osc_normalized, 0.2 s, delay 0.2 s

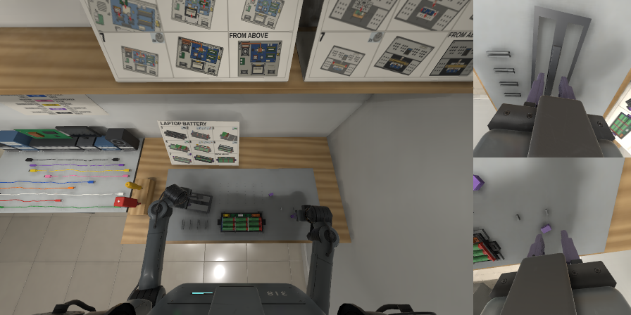R 230 -328 75, 0 0 -100, 1 -100 0, 36. L 308 256 71, 0 0 -100, 99 -17 0, 32. Base. Head 0 69. Camera 216 0 947, 36 0 -93, 0 -100 0

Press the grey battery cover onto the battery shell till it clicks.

[0.000, 0.000, 0.000, 0.000, 0.000, 0.000, 0.24, 0.000, -0.002, -0.110, 0.000, 0.001, 0.015, 0.32, 0.000, 0.000, 0.000, 0.000, 0.000]
